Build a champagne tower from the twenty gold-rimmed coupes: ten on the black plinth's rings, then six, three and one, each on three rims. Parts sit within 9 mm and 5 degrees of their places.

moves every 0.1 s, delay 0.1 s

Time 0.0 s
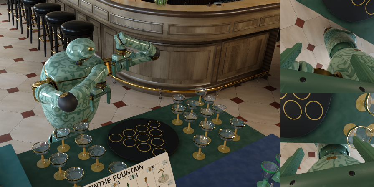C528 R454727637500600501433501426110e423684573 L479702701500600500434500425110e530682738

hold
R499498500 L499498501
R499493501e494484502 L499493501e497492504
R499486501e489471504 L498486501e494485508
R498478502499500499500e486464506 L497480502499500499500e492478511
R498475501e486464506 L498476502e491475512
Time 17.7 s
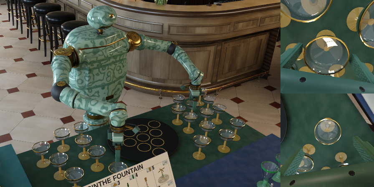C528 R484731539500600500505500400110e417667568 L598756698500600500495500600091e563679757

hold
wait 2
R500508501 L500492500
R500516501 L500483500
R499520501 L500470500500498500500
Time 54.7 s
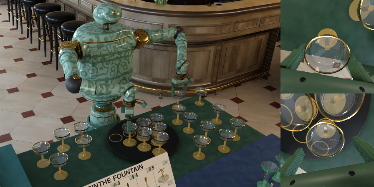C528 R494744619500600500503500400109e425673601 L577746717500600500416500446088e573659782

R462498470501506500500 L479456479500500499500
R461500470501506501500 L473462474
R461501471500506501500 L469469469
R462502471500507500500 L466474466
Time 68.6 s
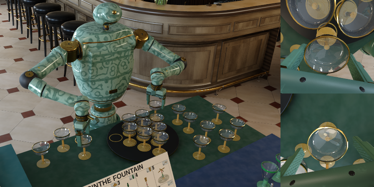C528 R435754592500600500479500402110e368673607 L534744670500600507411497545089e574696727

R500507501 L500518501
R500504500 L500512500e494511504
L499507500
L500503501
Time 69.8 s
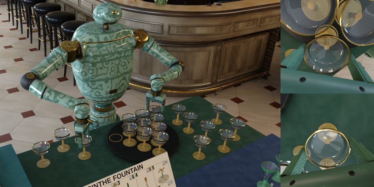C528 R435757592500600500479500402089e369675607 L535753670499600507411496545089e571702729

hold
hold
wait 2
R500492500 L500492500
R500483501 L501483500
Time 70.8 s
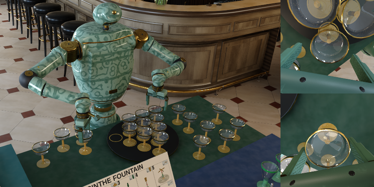C528 R437748594501600500481500402089e368672607 L537744671500600506410497544110e575696729

R540488541500492501500 L537500513499492500500
R541491542500491500500 L538503512498492499500
R540492542501491500500 L538503512498492499500e502495530
R540492542501491500500 L538503513498492499500
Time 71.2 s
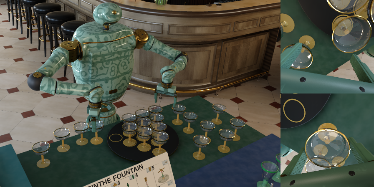C528 R452742610500600499492499400089e382672601 L552742676499600504406498534110e578691741

R539494540500492500500 L537504513498493500500
R536497537500493500500 L536506513498494500500
R526505527 L529512510499495499500
R515511517501498499500 L521517508499497499500
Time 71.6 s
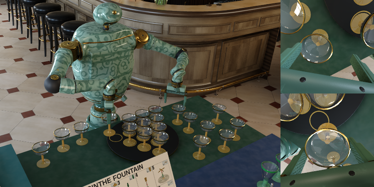C528 R469740626499600499503499400089e404673598 L568744681499600501403499524110e578688752

R506510507 L510513504
hold
hold
hold
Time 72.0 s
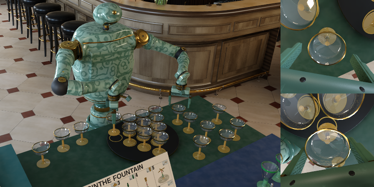C528 R473743631500600500505500400089e409676599 L573749682500600500402500522110e578689755

hold
hold
L499500499
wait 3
R504509501499500500500 L500504501
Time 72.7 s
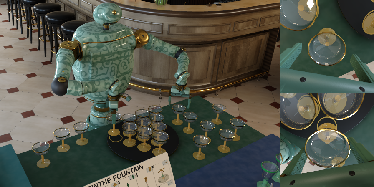C528 R473743631500600500505500400089e409676599 L573749682500600500402500521110e578689754

R508518501 L500510502
R506521501 L500514502
R502518500 L500513501
R500512501 L499510500
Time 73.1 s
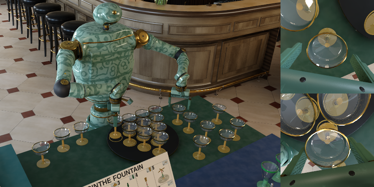C528 R476749631500600499505499400089e412680600 L574753683500600500402500521110e577690755

R500507500 L499508500
R500503501
hold
hold
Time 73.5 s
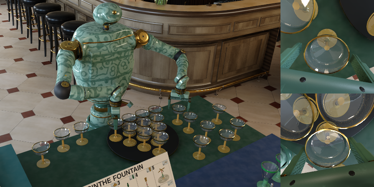C528 R476753631500600499505499400089e411683601 L573756683500600500402500521110e576692754

R499501501500500500521 L500500500500499500474
hold
hold
R500499500
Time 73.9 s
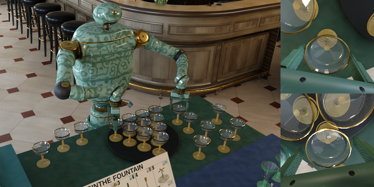C528 R475754631500600499505499400110e411683601 L574757682500600500402500521087e576692754

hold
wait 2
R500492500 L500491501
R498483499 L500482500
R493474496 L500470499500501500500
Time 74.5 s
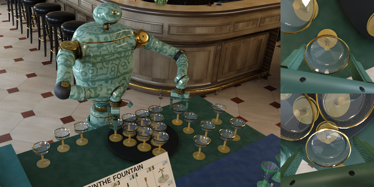C528 R476753631500600499505499400110e412682600 L573756683500600500402500521087e577692754

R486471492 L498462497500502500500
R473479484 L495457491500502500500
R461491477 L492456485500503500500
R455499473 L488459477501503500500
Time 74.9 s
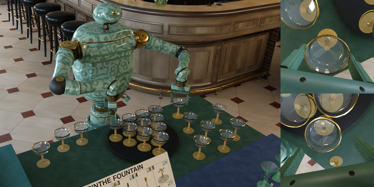C528 R470742627500600499505499400110e404675598 L573741681500600499403500523087e579686753

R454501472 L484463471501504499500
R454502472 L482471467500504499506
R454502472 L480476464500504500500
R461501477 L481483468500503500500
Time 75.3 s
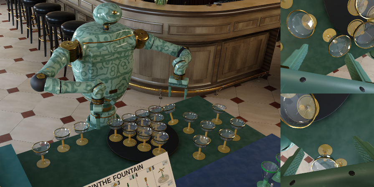C528 R451742616500600499505499400110e381673602 L566726670501600500404501528084e581683740

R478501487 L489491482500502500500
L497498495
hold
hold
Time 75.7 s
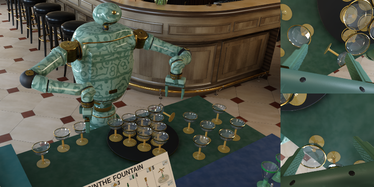C528 R440743610500600499505499400110e369671606 L561722662500600501405500531084e581681729

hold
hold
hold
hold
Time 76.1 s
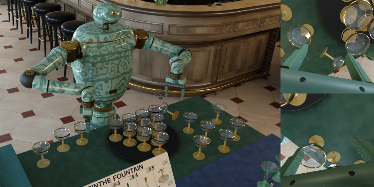C528 R440743610500600499505499400110e370671606 L561722662500600500405500531084e581681729

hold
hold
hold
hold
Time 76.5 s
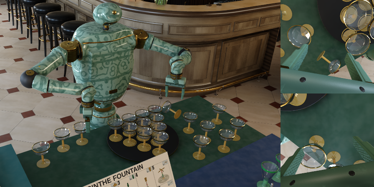C528 R440743610500600499505499400110e370671606 L561722662500600500405500531084e581681729

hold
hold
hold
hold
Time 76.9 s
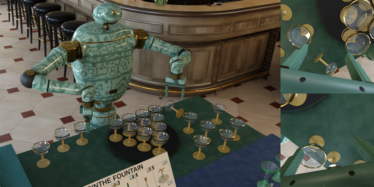C528 R440743610500600499505499400110e370671606 L561722662500600500405500531084e581681729

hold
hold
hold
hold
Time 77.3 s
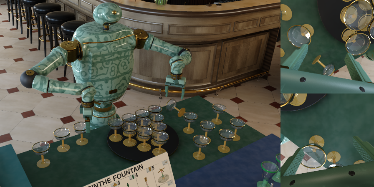C528 R440743610500600499505499400110e370671606 L561722662500600500405500531084e581681729

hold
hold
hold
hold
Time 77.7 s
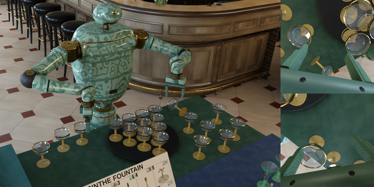C528 R440743610500600499505499400110e370671606 L561722662500600500405500531084e581681729

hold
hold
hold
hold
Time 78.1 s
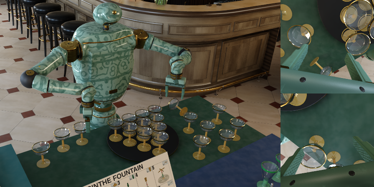C528 R440743610500600499505499400110e370671606 L561722662500600500405500531084e581681729

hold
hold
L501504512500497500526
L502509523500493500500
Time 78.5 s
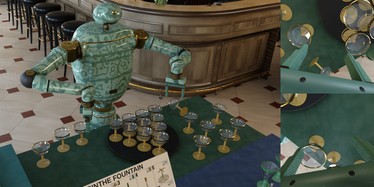C528 R440743610500600499505499400110e370671606 L561722662500600500405500531084e581681729

L503511531500489500500
L503512533500487500500
L503512533500486500500
L503512533500486500500
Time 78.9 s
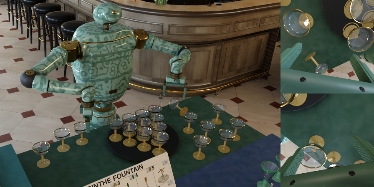C528 R440743610500600499505499400110e370671606 L562726673500600500401500517110e582681741

L504512533500485500500
L504513533500484500500
L503513533500483500500
L503512533500483501500
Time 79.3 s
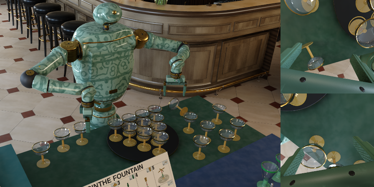C528 R440743610500600499505499400110e370671606 L564732686501600500400501495110e581678756

L503512533500483501500
L503512533501483500500
L503512533501483500500
L503512533500483500500
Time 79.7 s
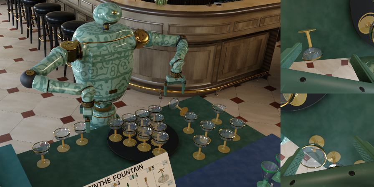C528 R440743610500600499505499400110e370671606 L566737700500600500404500471110e578671770

L503512533500484500500
L503512533500486500500
L503514532500487500500
L502515530500488500500
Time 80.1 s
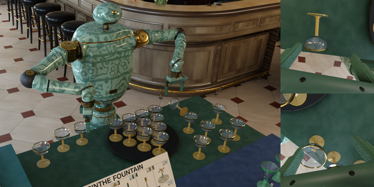C528 R440743610500600499505499400110e370671606 L568743713500600500414500450110e574661780

L502519525500490500500
L501522519500493500500
L501515510
hold
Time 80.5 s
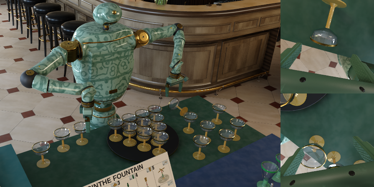C528 R440743610500600499505499400110e370671606 L569751723500600500422500437110e572655783

hold
hold
L502513501500503500500
L505526502500505500500
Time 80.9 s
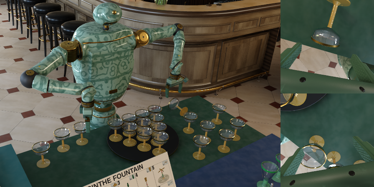C528 R440743610500600499505499400110e370671606 L569752724500600500422500437110e572656783

L504533502500504501500
L502533501
L499531501
L499526500
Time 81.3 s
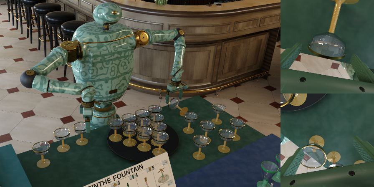C528 R440743610500600499505499400110e370671606 L571766725499600500419500441110e574663780

L499519500
L500512500
L500505500
L500501500
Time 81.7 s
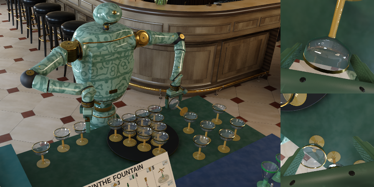C528 R440743610500600499505499400110e370671606 L571773725499600500419500441110e575670778

hold
L500500500500500499497
L500500500500500500496
hold
L500499500500500500497
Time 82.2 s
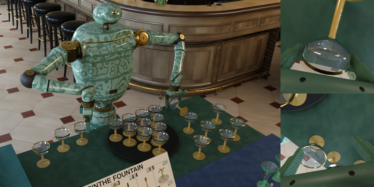C528 R440743610500600499505499400110e370671606 L571774725500600500419500441106e575670778

hold
L500499500500500500497
hold
L500500500500500500497
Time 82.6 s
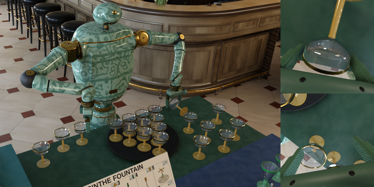C528 R440743610500600499505499400110e370671606 L571774725500600500419500441100e575670778

hold
L499500501500500500497
hold
L500499500500500500497
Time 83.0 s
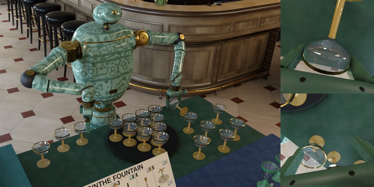C528 R440743610500600499505499400110e370671606 L571774725500600500419500441094e575670778

hold
L500500500500500500497
hold
L500500501500500500497
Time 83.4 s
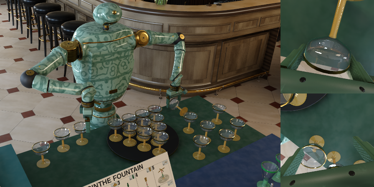C528 R440743610500600499505499400110e370671606 L571774725500600500419500441088e575670778

hold
hold
L500500500500500500496
L500500500500500500509
hold
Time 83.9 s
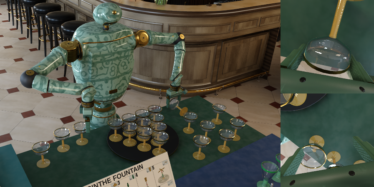C528 R440743610500600499505499400110e370671606 L571774725500600500419500441088e575670778

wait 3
L501498499
L502495498
L503490496
L504486494
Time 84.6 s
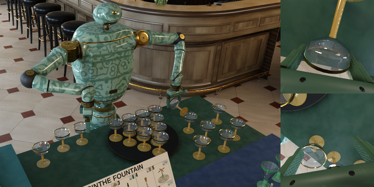C528 R440743610500600499505499400110e370671606 L571773724500600500419500441088e575670778

L507482491
L509481489
L510481487
L511482485
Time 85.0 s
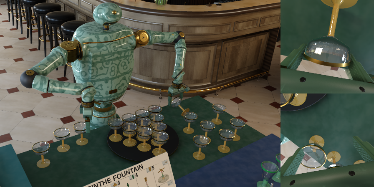C528 R440743610500600499505499400110e370671606 L574766721500600500419500441088e575667778

L513484483500500499500
L514486482
L515488481
L515490480
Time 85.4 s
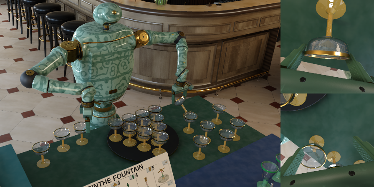C528 R440743610500600499505499400110e370671606 L579759714500600500419500441088e576668776

L515493480
L514496480
L514499481
L514501482
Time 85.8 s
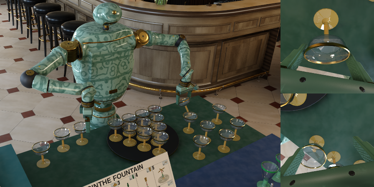C528 R440743610500600499505499400110e370671606 L585755706500600500419500441088e577672772

L512502485
L511503486
L510504488
L508505490
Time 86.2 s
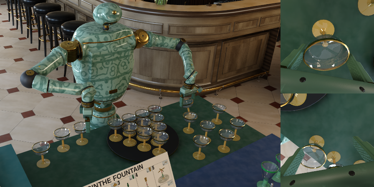C528 R440743610500600499505499400110e370671606 L590756699499600500419499441088e578677766

L505504494
hold
hold
hold
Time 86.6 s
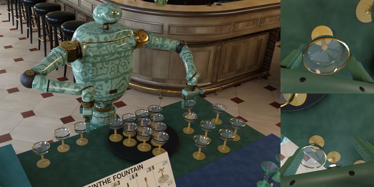C528 R440743610500600499505499400110e370671606 L592757696500600500419500441088e579680763

L500502501500500500522
L500503501
hold
hold
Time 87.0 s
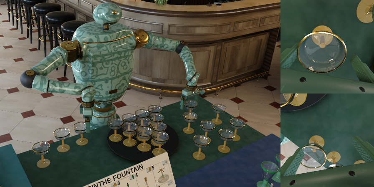C528 R440743610500600499505499400110e370671606 L592757696500600500419500441110e579680763

hold
L499493501
L500486501
L500479500
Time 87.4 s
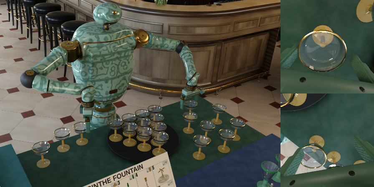C528 R440743610500600499505499400110e370671606 L592756696500600500419500441110e579680763

L500479500
L500486500
L500494500
hold
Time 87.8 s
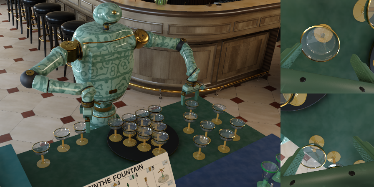C528 R440743610500600499505499400110e370671606 L592749696500600500419500441110e579676765

hold
hold
hold
hold
L509500503
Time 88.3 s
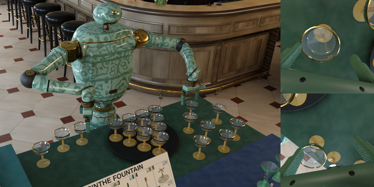C528 R440743610500600499505499400110e370671606 L592749696500600500419500441110e579676765

L516501505
L513501504
L505500502
hold
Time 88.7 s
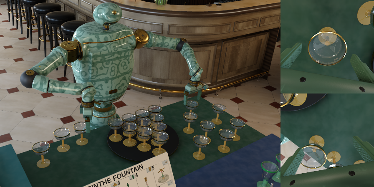C528 R440743610500600499505499400110e370671606 L597749697499600500419499441110e579676765

hold
L499505500
L499510500
L498513500
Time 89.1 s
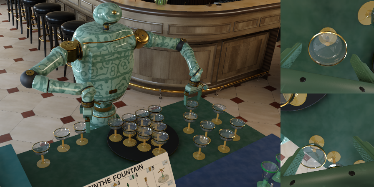C528 R440743610500600499505499400110e370671606 L597750697500600500419500441110e579676765

L499512500
L500510500
L500508500
hold
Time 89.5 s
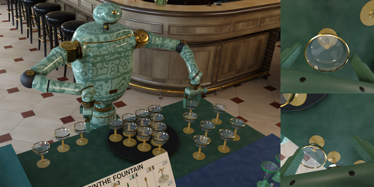C528 R440743610500600499505499400110e370671606 L597755697500600500419500441110e579679764

hold
hold
L500500501500500499474
hold
hold
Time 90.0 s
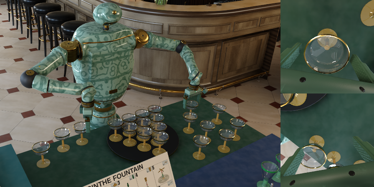C528 R440743610500600499505499400110e370671606 L597756697500600500419500441109e579679763

L499499500
hold
hold
hold
R489500494 L500492500
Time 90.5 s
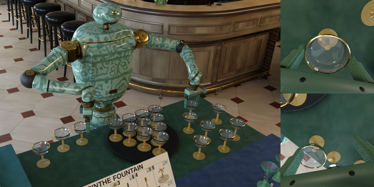C528 R440743610500600499505499400110e370671606 L596756697501600500419500441089e579679764

R478501487 L500482500500501500500
R470501482 L499470499500502500500
R468501481 L498461497500504500500
R467501481 L495454491500508500500
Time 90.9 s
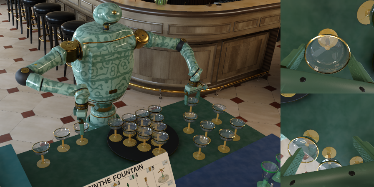C528 R431743604500600499505499400110e363670610 L596748697501600500418500443089e579676765

R467501480 L490451484500511500500
R467501479500500500500 L484453476501512500500
R467501479 L478459469501513500500e508498473
R467501480 L474467462500514500500e508502466
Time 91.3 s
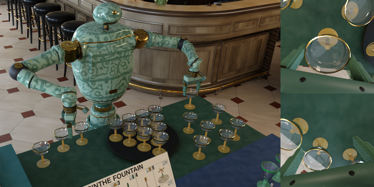C528 R417744596500600500505500400110e353667617 L591729689501600500410501456089e580673762

R467501480 L471474459500515500500
R466501480500500500500 L468481457500516501500
R466501480 L467485456500517501500
R467501480 L467489455499517500500
